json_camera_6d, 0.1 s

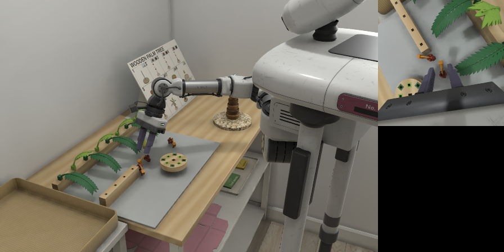R -161 77 1364, -30 94 14, -71 -32 63, 32. Base. Camera 774, -1 -89 -46
{"arm": {"position": [-0.161, 0.077, 1.364], "rotation": [-0.637, -0.085, -0.767, -0.710, -0.322, 0.626], "gripper": 0.032}, "base": [0.000, 0.000, 0.000]}

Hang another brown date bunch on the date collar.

{"arm": {"position": [-0.165, 0.094, 1.367], "rotation": [-0.642, -0.087, -0.762, -0.705, -0.325, 0.631], "gripper": 0.032}, "base": [0.000, 0.000, 0.000]}
